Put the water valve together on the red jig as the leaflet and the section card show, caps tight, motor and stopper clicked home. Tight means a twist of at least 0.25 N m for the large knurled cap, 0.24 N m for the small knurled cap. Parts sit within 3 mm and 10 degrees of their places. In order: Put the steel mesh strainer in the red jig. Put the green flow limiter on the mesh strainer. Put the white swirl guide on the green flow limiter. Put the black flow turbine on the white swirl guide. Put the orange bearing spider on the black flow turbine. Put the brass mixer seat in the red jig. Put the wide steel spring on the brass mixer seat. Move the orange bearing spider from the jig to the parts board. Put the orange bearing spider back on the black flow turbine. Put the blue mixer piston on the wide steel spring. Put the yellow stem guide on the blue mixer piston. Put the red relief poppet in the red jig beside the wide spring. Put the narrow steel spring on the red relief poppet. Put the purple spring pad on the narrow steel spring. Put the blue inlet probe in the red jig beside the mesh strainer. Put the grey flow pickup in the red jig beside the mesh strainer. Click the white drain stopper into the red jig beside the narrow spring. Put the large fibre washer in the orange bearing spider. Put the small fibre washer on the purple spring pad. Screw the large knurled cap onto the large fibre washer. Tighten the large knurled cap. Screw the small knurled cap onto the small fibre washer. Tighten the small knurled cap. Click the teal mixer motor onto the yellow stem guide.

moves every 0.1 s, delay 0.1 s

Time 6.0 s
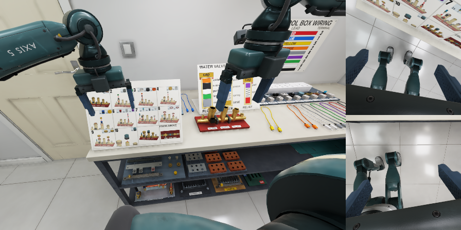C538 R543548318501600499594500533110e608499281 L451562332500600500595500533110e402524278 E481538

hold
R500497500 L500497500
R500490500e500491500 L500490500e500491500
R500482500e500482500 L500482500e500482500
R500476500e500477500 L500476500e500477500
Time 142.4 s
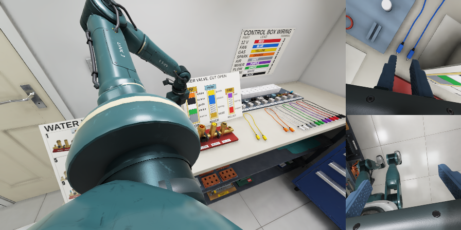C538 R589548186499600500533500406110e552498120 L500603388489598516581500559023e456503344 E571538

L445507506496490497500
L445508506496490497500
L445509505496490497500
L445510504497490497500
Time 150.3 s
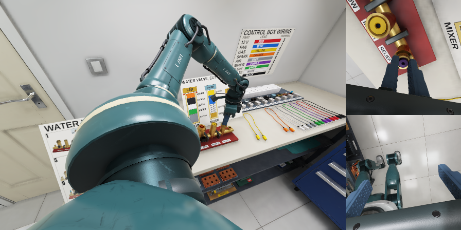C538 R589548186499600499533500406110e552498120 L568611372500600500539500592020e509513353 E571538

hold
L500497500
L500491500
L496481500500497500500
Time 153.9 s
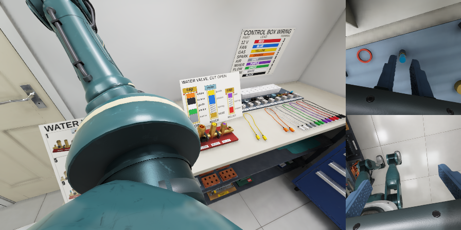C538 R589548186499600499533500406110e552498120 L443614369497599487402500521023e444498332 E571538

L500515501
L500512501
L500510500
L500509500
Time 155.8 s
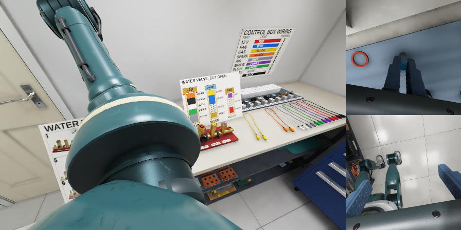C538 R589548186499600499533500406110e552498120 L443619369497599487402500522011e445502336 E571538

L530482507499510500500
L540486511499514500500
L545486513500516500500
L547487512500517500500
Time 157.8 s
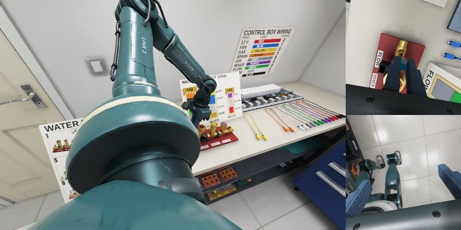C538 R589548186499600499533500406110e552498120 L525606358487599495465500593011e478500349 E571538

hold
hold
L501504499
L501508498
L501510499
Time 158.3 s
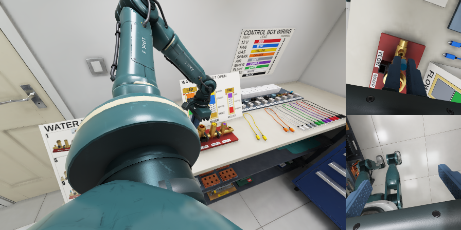C538 R589548186499600499533500406110e552498120 L525607358487599495464500593011e478500349 E571538

L500510499
L500509500
L500509500
L500509500
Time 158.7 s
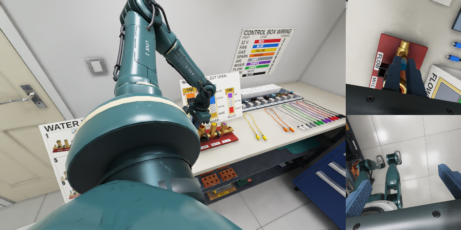C538 R589548186499600499533500406110e552498120 L525611358487599495464500593011e480503351 E571538

L500508500
L500505500
hold
hold
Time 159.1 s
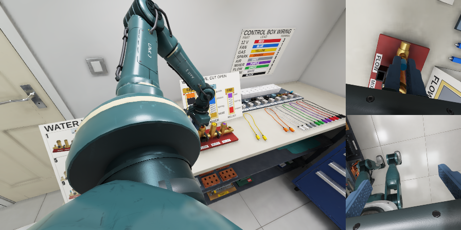C538 R589548186499600499533500406110e552498120 L525614358487599495464500593011e481504352 E571538

L500500500
L500500500500500501510
hold
L500500500500500500500
hold
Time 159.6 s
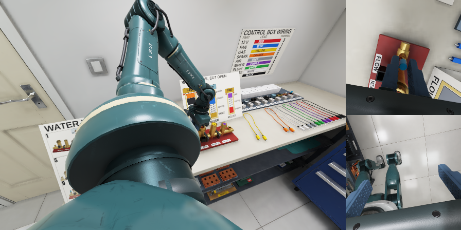C538 R589548186499600499533500406110e552498120 L525614358486599495464500593020e482505352 E571538

L500498500
L500490500
L498481502
L485480511e483487490
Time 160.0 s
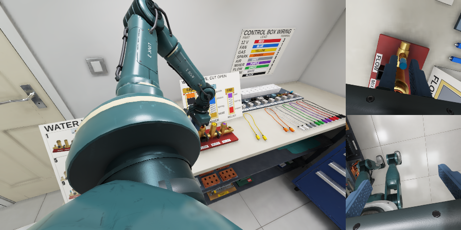C538 R589548186499600499533500406110e552498120 L525613357487599495464500593021e481504351 E571538

L472485521500500500505e476489489
L462490528e472492489
L458491531e473494489
L455491532500498500500e475495489
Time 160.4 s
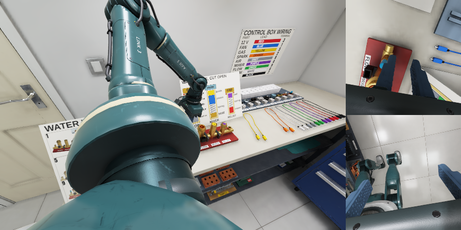C538 R589548186499600499533500406110e552498120 L515606365487599495464500593026e471499347 E571538

L454492531499496501500e479497490
L453493528499492502500
L452493526499487503500
L450494521499485504500
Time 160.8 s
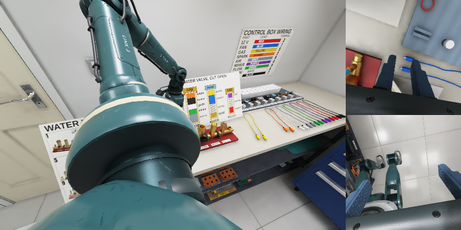C538 R589548186499600500533500406110e552498120 L495602378486599493459501591026e462498343 E571538

L447496514498485504500
L446499505498485503500
L445502497498485503500
L447505488498485504500
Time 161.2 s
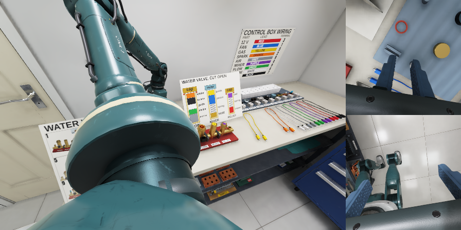C538 R589547186499600499533500406110e552498120 L472600384484598487439501580026e456497339 E571538

L449507481497485503500
L451509477498490502500
L452511474499495501500
L453512472500498501500
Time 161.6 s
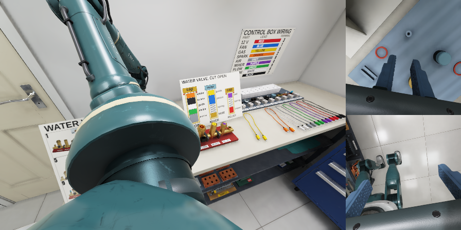C538 R589547186499600499533500406110e552498120 L450603377484597481425500566026e450496335 E571538

L454512472
L455513473
L455515472500500500500
L457515473
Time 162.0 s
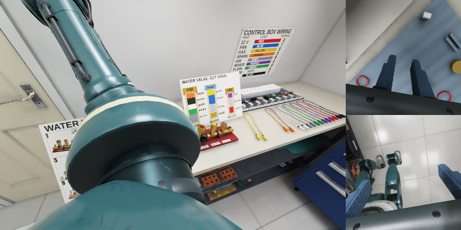C538 R589548186499600499533500406110e552498120 L430608365483597480424500565026e444496329 E571538

L460515476
L467514481
L476512486
L487507493
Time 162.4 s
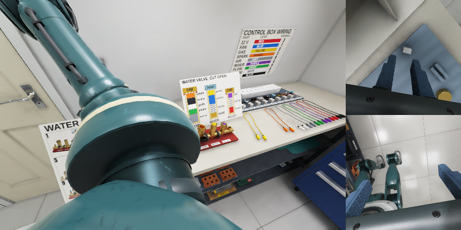C538 R589547186499600499533500406110e552498121 L413615355484597480424500565026e436500325 E571538

hold
hold
hold
L501506500
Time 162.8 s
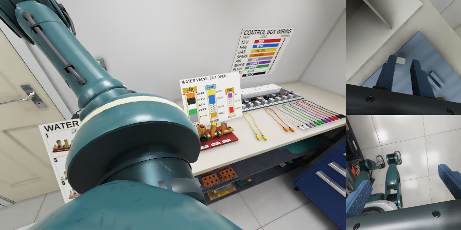C538 R589548186499600499533500406110e552498120 L410616353483597480424500565026e435501325 E571538

L502512500500501500500
L502514500
L501512500
L500510500
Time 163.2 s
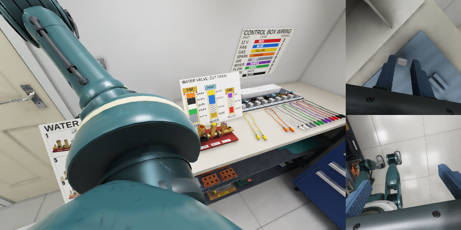C538 R589547186499600499533500406110e552498120 L410620353483597480425500566026e435503327 E571538

L499509501
L500507501
L500504500
hold
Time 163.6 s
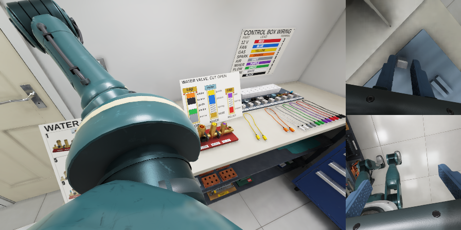C538 R589547186499600499533500406110e552498120 L410624353483597480425500566026e435506329 E571538

hold
L501500500500500500483
hold
L500500500
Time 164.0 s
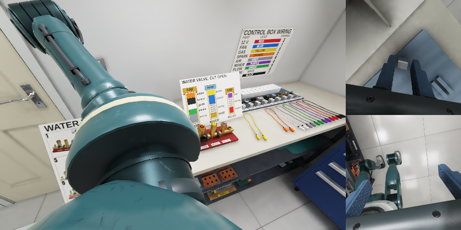C538 R589547186499600499533500406110e552498120 L410625353483597480425500566022e434506329 E571538

hold
hold
hold
L500496500
L502490502
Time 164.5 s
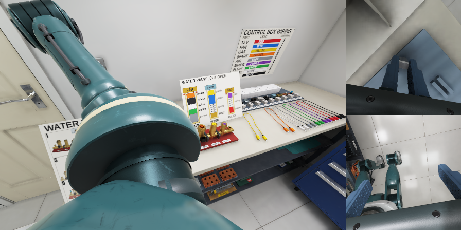C538 R589548186499600499533500406110e552498120 L410625353483597480425500566015e434506330 E571538

L514486510e505491498
L527485520
L537484527
L542484529
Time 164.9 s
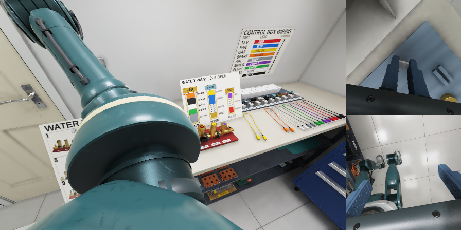C538 R589548186499600499533500406110e552498121 L416620358483597481425500566015e437503329 E571538

L544482529
L544481528
L544479526500497500500
L545478523499493500500
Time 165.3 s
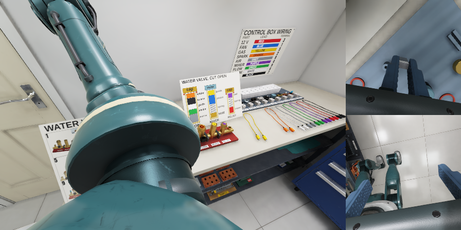C538 R589548186499600499533500406110e552498120 L434612370483597481424500565015e445499334 E571538

L546476520499489500500e512495505
L547474517500487500500
L547472513500486500500
L546471508500487500500
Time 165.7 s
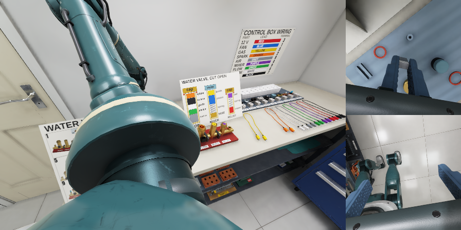C538 R589548186500600499533500406110e552498120 L454602378486597478416500554015e451497337 E571538

L547471501500487500500
L548472495500486500500
L548475489499486499500
L548479483499486499500e509490493
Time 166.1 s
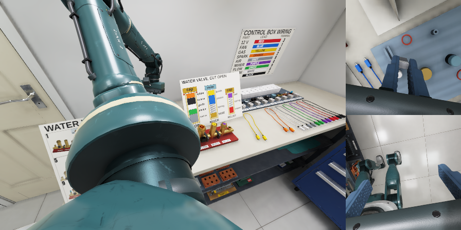C538 R589548186499600499533500406110e552498120 L475590380490597476407499536015e458492336 E571538

L548486477499487500500e499497495
L549492474500487500500e491504500
L548499473500486500500e495507505
L548506473500486500500e502508510
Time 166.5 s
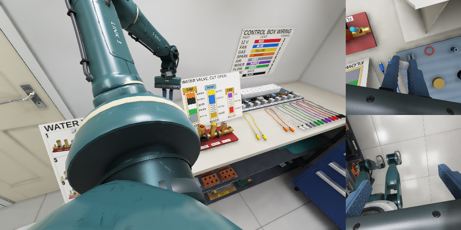C538 R589547186499600499533500406110e552498121 L496583371495597475401500517015e459490334 E571538

L547514475499486500500e509511515
L547520477499486500500e518510518
L546526480500486500500
L545529483500486500500
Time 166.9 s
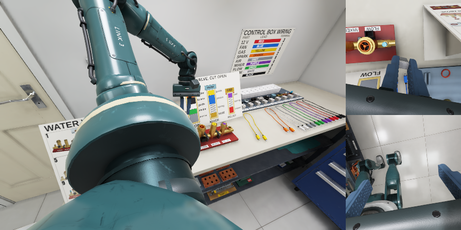C538 R589547186499600499533500406110e552498120 L516588360500596474400500496015e463493340 E571538

L541532487500486500500
L536533491500487499500
L527531495500490499500
L517526498501493499500
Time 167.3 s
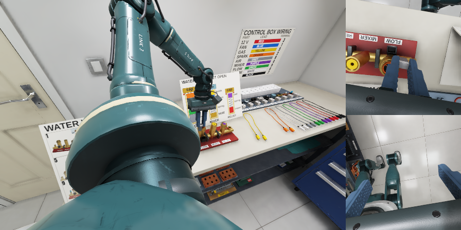C538 R589548186499600499533500406110e552498120 L534601354505596474403499477015e477499348 E571538

L508515500501496500500
hold
hold
hold
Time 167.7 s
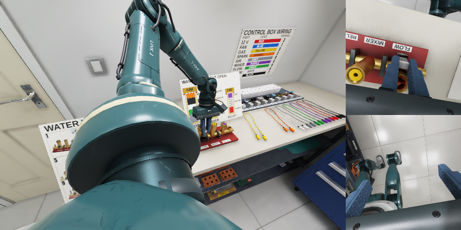C538 R589548186499600499533500406110e552498120 L538608353507597475404500471015e483502351 E571538

L500497499500508500500
L500495498500517500500
L500495497500525500500
L500496498500530499500
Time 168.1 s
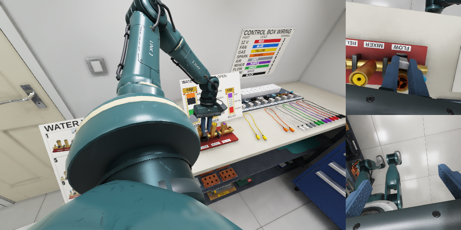C538 R589548186499600499533500406110e552498120 L538607353503597475401500487015e483502351 E571538

L500497499500532499500
L500498499500533500500
L500498499500533500500
L499498499500533500500
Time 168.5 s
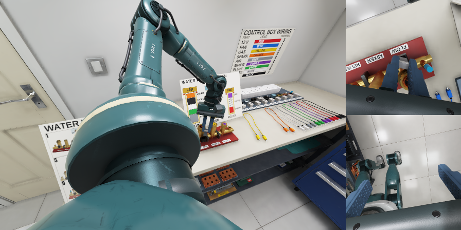C538 R589548186499600499533500406110e552498120 L539606352491597476406500534015e485505353 E571538

L499499499500532500500
L500499499500532500500
L500499500500533500500
L499499500500533500500
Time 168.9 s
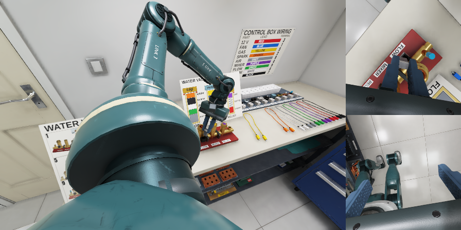C538 R589548186499600499533500406110e552498120 L538605352481597483432500573015e488507353 E571538

L499499500499532499500
L499499500499532499500
L500500500500533500500
L500500501500533500500
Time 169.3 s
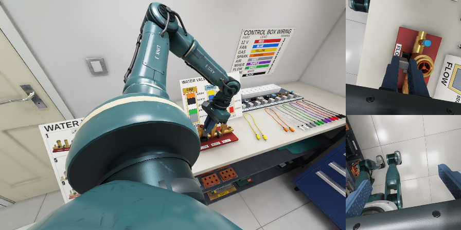C538 R589548186499600499533500406110e552498120 L538605352475597493474500597015e491507353 E571538

L500500501500533500500
L499501501500532499500
L500501500500532499500
L500501500500532500500
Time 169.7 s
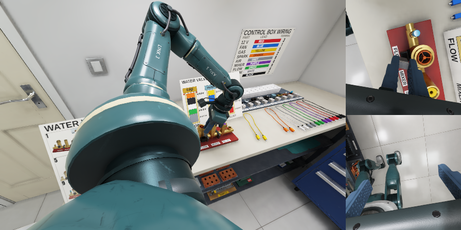C538 R589548186499600499533500406110e552498120 L538605352475597506522500597015e492507353 E571538

L500501501500533500500
L500502501500533500500e496498499
L500502501500532500500
L500501501500532500500
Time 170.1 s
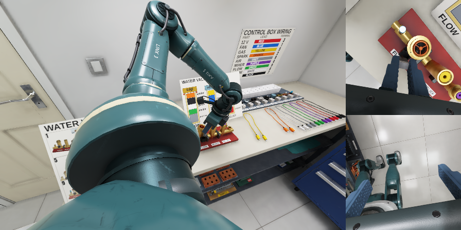C538 R589547186499600499533500406110e552498120 L538605352480597517565500576015e490506353 E571538

L500502502499531500500
L500503502499530500500
L500505502500524500500
L499506502500516499500
